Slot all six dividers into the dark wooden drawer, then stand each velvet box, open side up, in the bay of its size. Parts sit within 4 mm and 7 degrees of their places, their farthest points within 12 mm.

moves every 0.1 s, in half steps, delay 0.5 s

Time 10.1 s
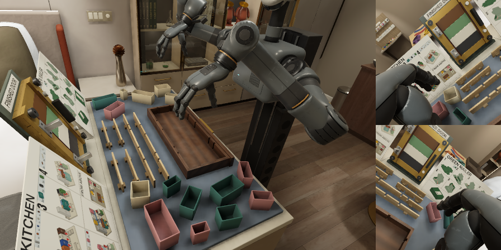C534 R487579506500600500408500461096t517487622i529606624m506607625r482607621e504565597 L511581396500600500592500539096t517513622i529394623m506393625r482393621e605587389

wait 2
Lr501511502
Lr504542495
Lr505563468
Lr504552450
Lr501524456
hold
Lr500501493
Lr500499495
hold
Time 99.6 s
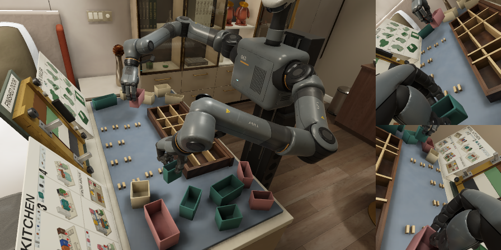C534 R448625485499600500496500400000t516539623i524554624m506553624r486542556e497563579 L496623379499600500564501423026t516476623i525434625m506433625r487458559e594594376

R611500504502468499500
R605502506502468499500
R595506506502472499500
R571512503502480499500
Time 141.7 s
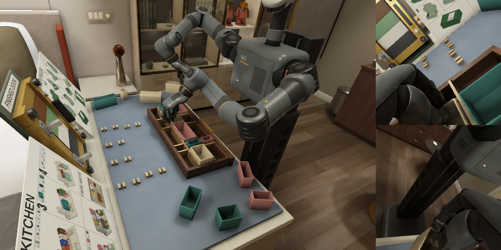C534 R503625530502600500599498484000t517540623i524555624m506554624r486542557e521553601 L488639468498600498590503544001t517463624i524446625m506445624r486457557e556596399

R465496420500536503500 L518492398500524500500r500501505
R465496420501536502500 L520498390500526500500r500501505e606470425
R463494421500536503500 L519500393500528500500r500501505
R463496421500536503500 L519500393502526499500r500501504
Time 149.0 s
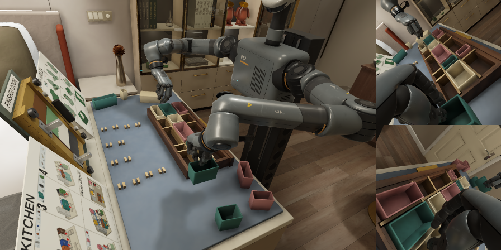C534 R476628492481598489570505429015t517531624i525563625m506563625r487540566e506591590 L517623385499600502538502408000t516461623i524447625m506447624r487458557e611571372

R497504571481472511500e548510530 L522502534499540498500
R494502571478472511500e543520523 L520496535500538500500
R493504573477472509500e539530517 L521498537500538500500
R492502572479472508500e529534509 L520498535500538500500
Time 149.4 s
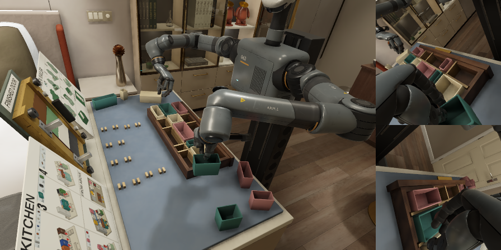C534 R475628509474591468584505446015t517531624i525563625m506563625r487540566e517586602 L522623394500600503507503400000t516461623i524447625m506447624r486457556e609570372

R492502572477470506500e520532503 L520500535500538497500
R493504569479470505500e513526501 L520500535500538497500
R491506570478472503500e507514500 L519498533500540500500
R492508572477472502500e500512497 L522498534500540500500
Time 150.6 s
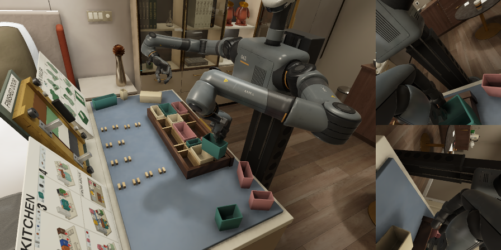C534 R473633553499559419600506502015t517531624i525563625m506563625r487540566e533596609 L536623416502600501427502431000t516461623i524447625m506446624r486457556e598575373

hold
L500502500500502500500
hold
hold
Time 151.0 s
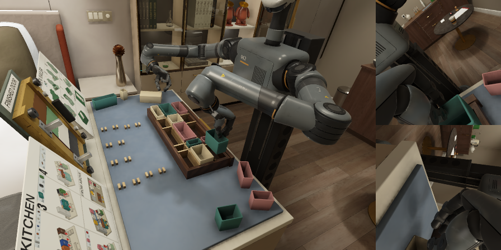C534 R472645554501558419600505505015t517531624i525563625m506563625r487540566e532602607 L539624423502600500412502453000t516461623i524447625m506446624r486457556e593576374

R500506490503500500500 L500514500502498499500t503483493i499511495m500506497
R500512480 L499526498504498499500t503481493m500507497
R501514477503500500500 L499532498i499511495
R501514477 L500532500
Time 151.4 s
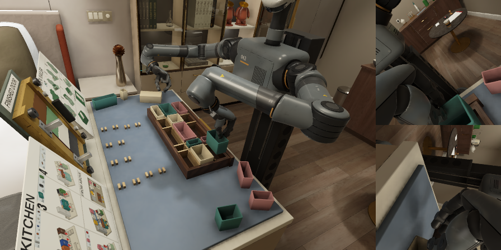C534 R472646554500558419600506504015t517531624i525563625m506563625r487540566e532602606 L540626424502600500410502457000t516461623i524447625m506446624r486457556e592575374

R500514480 L501538502
R500514480t500504500i500497500m500496500 L501540502
R500514480t500506500i500495500m500494500 L502536499
R500512483t500506500m500494500 L499526498
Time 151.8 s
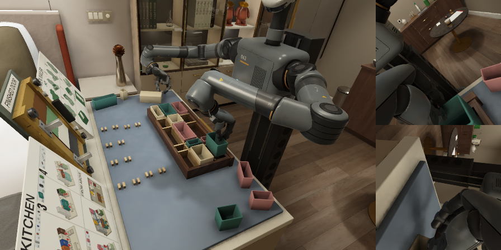C534 R472647551500559419600506505015t517531624i525563625m506563625r487540566e531603606 L540629424503600502410503456000t516461623i524447625m506447624r486457556e592576374

R500506490t500506500i500495500m500494500 L500514500
Rt500505500i500495500m500494500 L500506500
Rt500505500i500495500
Rt500502499i500497500m500498499
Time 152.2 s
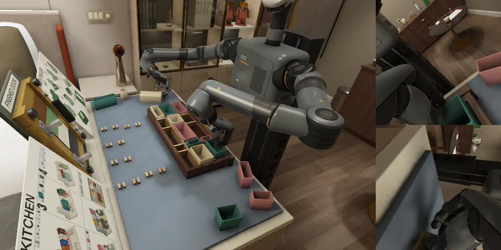C534 R473651546500560420600506505012t517533624i525562625m506561625r487540566e530605605 L540638424503600502410504456000t516461623i524447625m506447625r486457556e592580374

Rt501510496i500497498m500496497r500500499
Rt502517493i500494497m500492495r500500497
R500492500t502521491i499491496m500490494
R500482500m500490495r500500497
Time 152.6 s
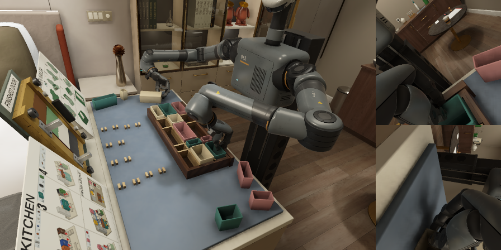C534 R473652545500560420600506505001t517538624i524556625m506554626r487540566e530606604 L540640424503600502410503456000t516461623i524447625m506447625r486457556e591582375

R500466500t502519492r500500497
R500452500t502518493i499490496r500500497e498474511
R501444502r500500497
R501442502
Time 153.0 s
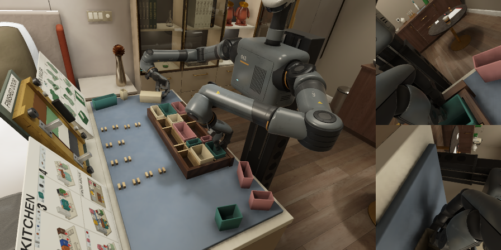C534 R473652545500560420600506504000t517540623i524555624m506554625r487540564e530606604 L540640424503600502410503456000t516461623i524447625m506447625r486457556e592582375

R500450500r500501497
R500462500
R500478500
Rr500501499
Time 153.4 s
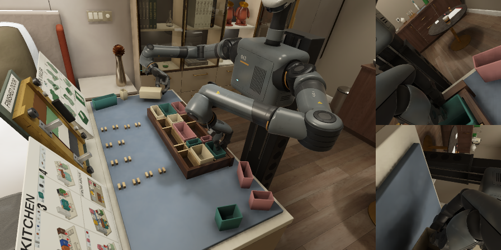C534 R473644545500560420600506504000t517540623i524556625m506553625r487540561e530603605 L540640424503600502410503456000t516461623i524447625m506447625r486457556e592582375

hold
hold
R500482500 Lt501490497i500506498m500504498
R500462500502500499500 L500500500t500501500i500501500m500501500
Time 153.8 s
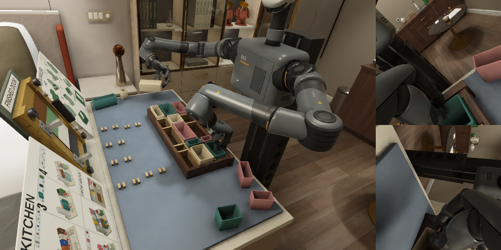C534 R473634545500560420600506504000t517540623i524556625m506553625r487541558e530599607 L540640424503600502410503456000t516461623i524447625m506447625r486457556e592582375

R501450494512500499500e488466504 L500498500i500499500m500499500
R500448490522500499500e482454503 L500492500t500501500i500498500m500498500
R500460486530498501500e476454497 L500474500t500501500i500498500m500497500
R500480483536498499500e473458493 L502456499500498500500t500499500i500501500m500500499
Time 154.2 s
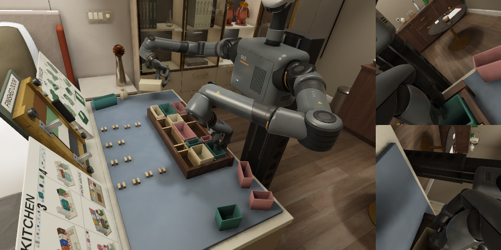C534 R473633545500560420600506504000t517540623i524556625m506553625r487542557e530599607 L540640424503600502410503456000t516461623i524447625m506447625r486457556e592582375

R499492481536498499500e469462488 L508458494500490500500t500504500i501495500m500495500r500500501
R499496481536500499500e467452484 L513470488500482500500t500506500i501492500m500493500r500501505
R500498483539500499500e468452483 L517484483500472500500r500503506e540472491
R500496483539500499500e467462482 L522494479499466498500r500502507
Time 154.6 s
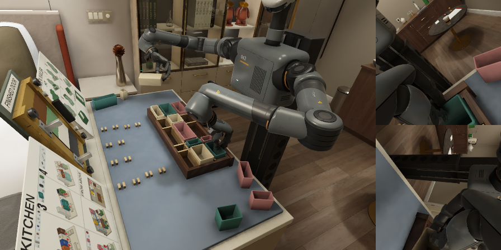C534 R472623544500568427600505505000t517540623i524556625m506553625r487542557e528593608 L540639424503600502410504456002t516463624i524445625m506445625r486457556e592582375

R500496480537498501500e464470477 L527498479499464498500r500501505
R499498481537498501500e462478471 L527500479500464500500t501500500r500500504
R499498481537498501500e461488469 L525498480500464500500
R500498483537500501500e461492466 L525500480500464500500
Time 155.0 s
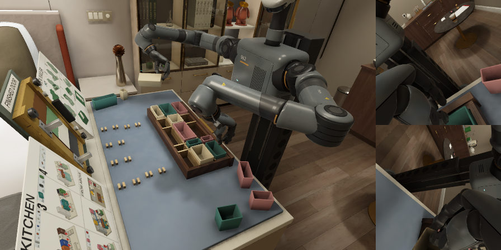C534 R472622540502586449600502507000t517540623i524555624m506553625r487542557e521583605 L542631422502600502415503448012t516467624i525439625m506439625r487458559e595577373

R499498481539500499500 L524500478500464500500r500500501
R500500480539498499500 L524500478500464500500
R500500480537498501500e464442457 L524498478498464501500
R499500481537500501500e465430451 L527500479498464501500
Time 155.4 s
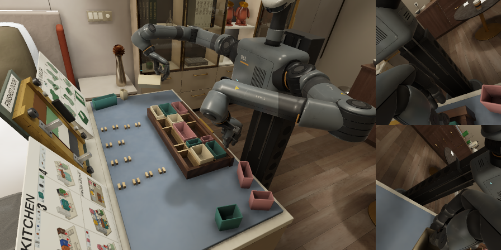C534 R472622537502597475600500509000t517540623i524555624m506553625r487542557e514577600 L547631418502600503432503427016t517469624i525437625m506437625r487460566e607571372

R500500483537500501500e465438444 L527500479500464500500
R502502482537498501500e466450438 L525502480500464500500
R499502481539498499500e468450432 L523506481500466500500
R499504481539500499500e471458428 L520512483500470500500
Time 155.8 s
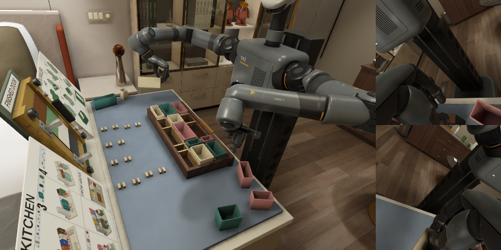C534 R472622534503600504599497510000t517540623i524555624m506553625r487542557e505575591 L552631413501600503454503411016t517469624i525437625m506437625r487460567e620566374

R498512484538500502500e473466424 L515520487500478500500
R498526484536498502500e475476420 L510524493500488500500
R499556488524498500500e479500436 L505516497
R499580496510500500500e481524457
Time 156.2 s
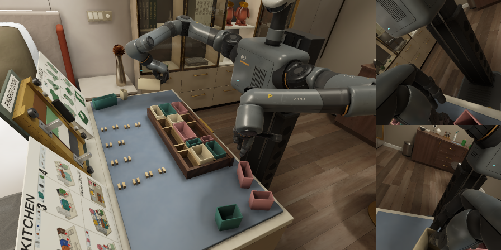C534 R472622531503595531599494509000t517540623i524555624m506553625r487542557e498562580 L558631409499600502479502402016t517469624i525437625m506437625r487460567e631557378

R500574503 L498500501
R500550503
R500524500
R502506499 L502500499500498500500
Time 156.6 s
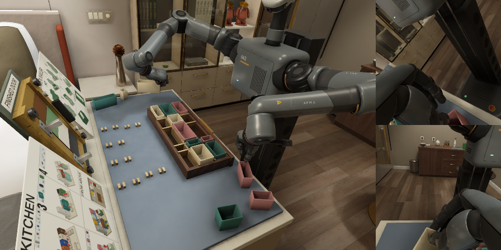C534 R471626528502583556599492508000t517540623i524555624m506553625r487542557e492555563 L561635406499600502493502400016t517469624i525437625m506437625r487460567e636554381

hold
R502498499500500500500
R500500500 L498502501
R500506500 L498512501
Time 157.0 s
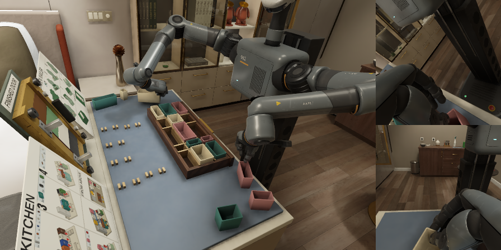C534 R471640528502582557599492508000t517540623i524555624m506553625r487542557e489560557 L561635406499600502493502400016t517469624i525437625m506437625r487460567e636554381

R500512500501500502500 L500526500t500497500i500505499m500503500
R500516500 L502530499t500495500i499507499m500505500
R502516499500502503500 L502528499t500495500m500505500
R503516500 L500516500t500495500i500505500m500505500
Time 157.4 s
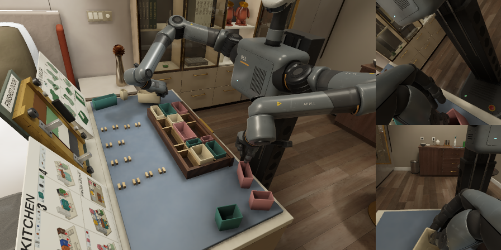C534 R472640528502582557599492508000t517540623i524555624m506553625r487542557e489560557 L561636406499600502494502400016t517469624i525437625m506437625r487460567e637554381

R501514502 Lt500495500i500504500m500505500
R501508502501500502500 Lt500495500i500504500m500505500
R500504500 Lt500499500i500501500m500501500
Lt501492497i500504498m500503498r500500499
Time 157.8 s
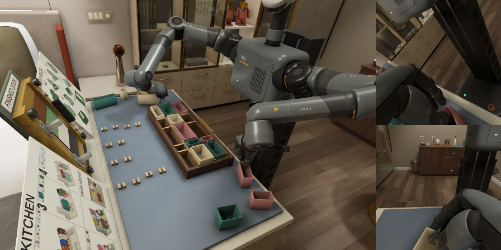C534 R471643528502582558599493508000t517540623i524555624m506553625r487542557e489561556 L561641406499600502494502400008t517466624i525442624m506441625r487460567e635556380

Lt502485494i499507497m500506496r500500497
L500492500t502481492i499509496m500508495
L500482500r500500497
L498466501i499510496m500508496r500500497
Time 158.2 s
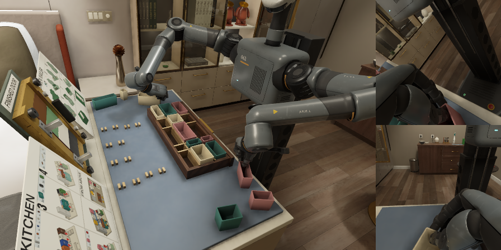C534 R472644528501582558600494507000t517540623i524555624m506553625r487542557e489563556 L561642406499600502494502400000t517462624i524445625m506446625r487460567e635556380

L498454501r500500497
L498444501r500500497
L498442501
L497450500r500499497
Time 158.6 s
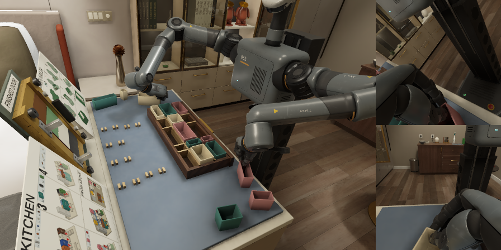C534 R472644528501581558600494507000t517540623i524555624m506553625r487542557e489563556 L561641406499600502494502400000t517460623i524446624m506446624r487460564e635556380

L497464500
L499480498
Lr500499498
hold
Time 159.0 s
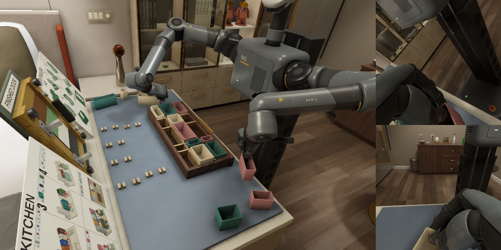C534 R472644528501581558600494507000t517540623i524555624m506553625r487542557e489563556 L561631406499600502494502400000t517460623i524446624m506446624r487459560e637553382

Ri499490496m500492496r500501499
hold
hold
R498502501t501509497i500495498m500496498 L483500504499498498500
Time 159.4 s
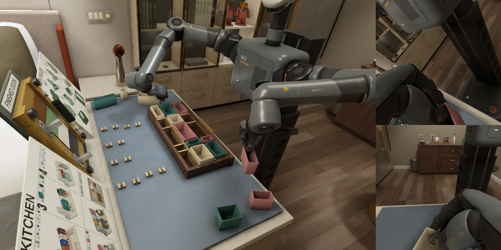C534 R472644528501581558600494507000t517540623i524555624m506553625r487542557e489563556 L561624406499600502494502400000t517460623i524446624m506446624r487458558e639550384

R498500501t501500500i500499500m500499500r500499501 L466498507499492498500t502484494m500507497r500499500
R498498501t500499500i500501500m500501500 L442498512500486500500t502485494m500506497
R500494500t500499500i500502500m500502500 L426498516500482500500
R500482500t500499500i500502500m500502500 L412498521500480500500i499509497
R500468500t500498500i500503500m500503500 L406498523500478500500t502485495
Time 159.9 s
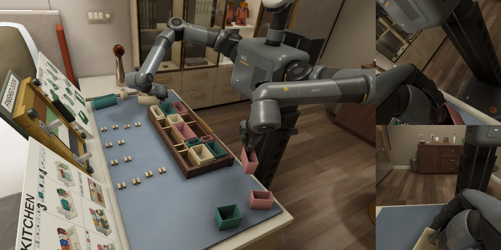C534 R472644528501581558600494507000t517540623i524555624m506553625r486543556e489563556 L561624406499600502494502400000t517460623i524446624m506446624r486458556e639550384

R500462500t500494500i500505500m500506500r500499503e505480507 L405498521500476500500
R501462502499502498500t500498500i500501500m500502500r500499505e505480507 L405498521498476501500
R498460501497508500500t500495500i500503500m500505500r500499505e507478510 L403498522498476501500
R494460499494516499500r500499505 L405500521498476501500e425524495
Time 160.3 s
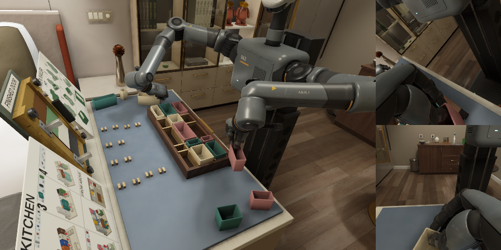C534 R472644528501582558600494507002t517538624i524557625m506555625r487542557e489562557 L547624409500600502505502400000t517460623i524446624m506446624r486457556e632556379

R489468498491524501500r500499504 L409502521500478500500
R487484499488530501500r500500504 L421506517500480500500
R487494499487534502500 L443512513498484501500
R487498499487536502500 L466512507
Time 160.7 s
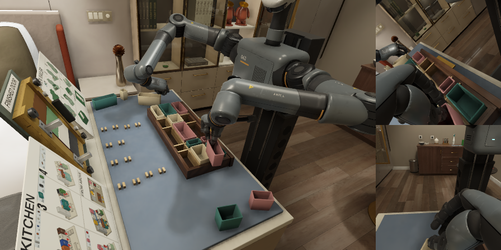C534 R472635528502582557600494506009t517534624i525561625m506560625r487541561e490558558 L527623414501600502522502402000t517461623i524446625m506446624r486457556e617566373

R489498498488536504500 L487508502498496501500m500505498
R489498498487534506500
R489498498487534506500 L502500499
R490498500487534506500 L500500500501500502500
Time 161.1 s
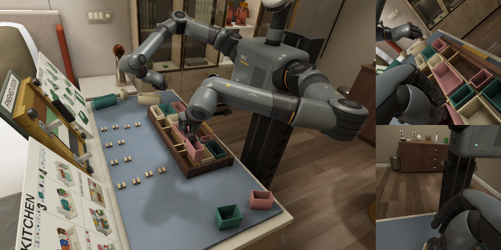C534 R470630527511586550599494488015t517531624i525563625m506563625r487540566e492556562 L508624418501600502537501407000t517460623i524446625m506446624r486457556e601571373

R488500501487534506500
R489500498490534507500e517492527
R489498498491536509500e518490529
R490498497490536510500e522492534
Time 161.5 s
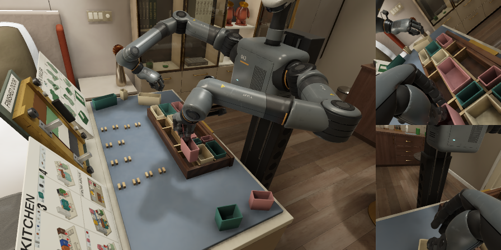C534 R467630527519591538593496462015t517531624i525563625m506563625r487541567e493556568 L505626418501600501539501408000t517460623i524446625m506446624r486457556e597573373

R492498499490534510500e523494535
R490498500491534511500
R490498500493534510500
R492500499493534510500
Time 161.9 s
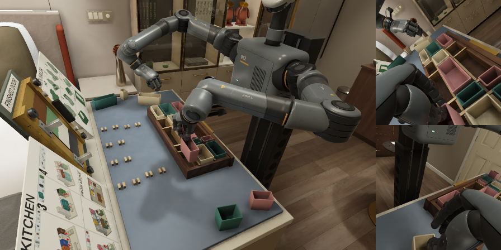C534 R465630526523594525580496440015t517531624i525563625m506563625r487541567e496555574 L505626418500600502539501408000t517460623i524446625m506446624r486457556e598573373

R490500497494536512500
R490500497494536512500
R492498499495534513500
R492500499496534512500
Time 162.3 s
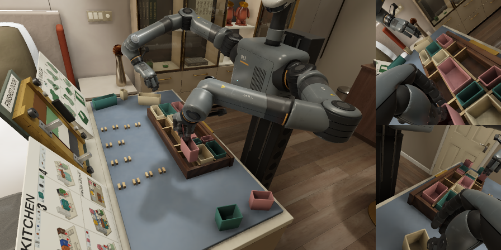C534 R463630525520597513562498422015t517531624i525563625m506563625r487541567e501554581 L505626418500600502539501408000t517460623i524446625m506446624r486457556e598573373

R492500496496534512500
R492504496498534514500
R493510497499532513500
R493520497500530510500
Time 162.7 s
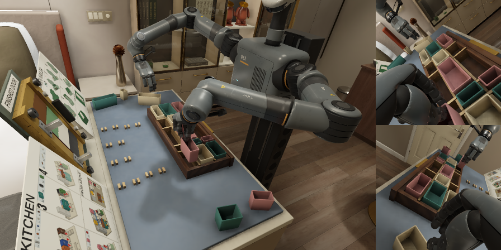C534 R460630524514599504540498408015t517531624i525563625m506563625r487541567e507553589 L505626418500600502539501408000t517460623i524446625m506446624r486457556e598573373

R496530498500520507500
R499532498 L500500500
R500522500500502503500
hold
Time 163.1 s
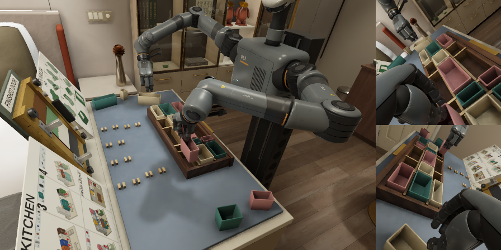C534 R458630523506600500519499402015t517531624i525563625m506563625r487541567e514553595 L505626418500600502539501408000t517460623i524446625m506446624r486457556e598573373

R501500502500500500500
hold
hold
R500514500 L500512500497498500500
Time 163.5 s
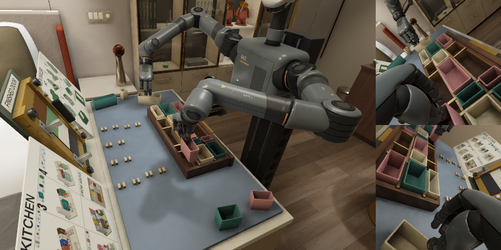C534 R457636523500600500504500400015t517531624i525563625m506563625r487541567e517553598 L505626418500600502539501408000t517460623i524446625m506446624r486457556e598573373

R500528500t500503500i500497500m500496500 L500524500496494498500
R500532500500502500500t500506500i500495500m500494500 L501532502
R500526500m500494500 L501534502
R501516502t500505500i500495500m500494500 L500538500
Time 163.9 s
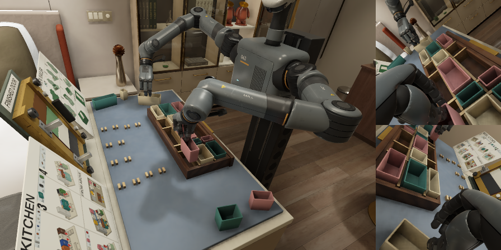C534 R457637523500600500504500400015t517531624i525563625m506563625r487541567e517553598 L505626418500600502539501408000t517460623i524446625m506446624r486457556e598573373

Rt500505500i500495500m500494500 L500540500
R500500500t500505500i499495500 L502534499e500508500
Rt500502499i500498499m500498498 L502526499e500504500
Rt501508497i500497498m500496497r500500498 L500516500e500504500
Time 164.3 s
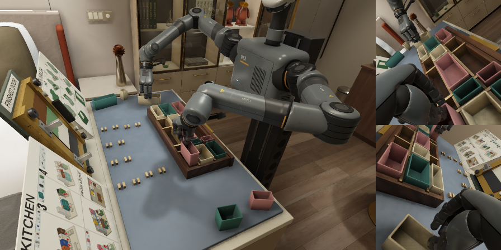C534 R457642523500600500503500400008t517535624i525559625m506559625r487541567e515554597 L505631418502600500542499409000t517460623i524446625m506446624r486457556e598574373

R500500500t501514494i500494497m500493496r500500497 Le502502499
R500492500t501516494i499493497e504494499 L500504500
R499480498m500492496r500500497e506492501
R500464497i499492497r500500497
